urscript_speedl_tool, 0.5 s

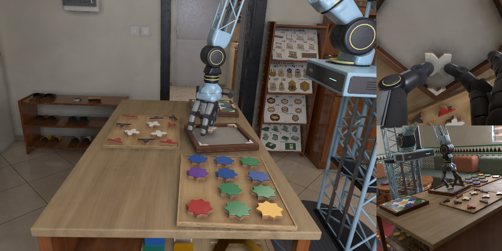R 102 406 1140, 1 100 0, -55 1 -83, 18, tips 0 -22 176, 30 94 176, 0 19 179, -30 94 176. Base. Camera 466, 1 34 94, 100 -4 0

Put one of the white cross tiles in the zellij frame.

speedl(in_tool([0.000, 0.001, 0.027, 0.00, 0.00, 0.00]), a=5)
rq_move(250)
set_thumb([0.000, -0.005, 0.002])
set_index([0.000, 0.003, 0.000])
set_middle([0.000, 0.006, 0.004])
set_ring([0.000, 0.003, 0.000])
set_base([0.000, 0.000, 0.000])
